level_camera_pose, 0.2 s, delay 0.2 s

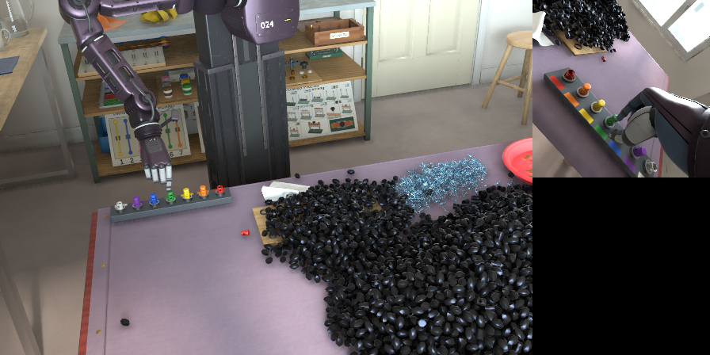R -284 670 1184, 0 100 0, 38 0 -92, 9, tips 13 24 105, 13 54 106, 5 37 63, -8 34 55, -17 33 50. Base. Camera 733, -3 49 87, 100 7 0
R429668546500600500538500408009t500500500i500500500m500500500r500500500l500500500 B500500500

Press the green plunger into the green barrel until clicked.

R429670546500600500538500407009m500500499
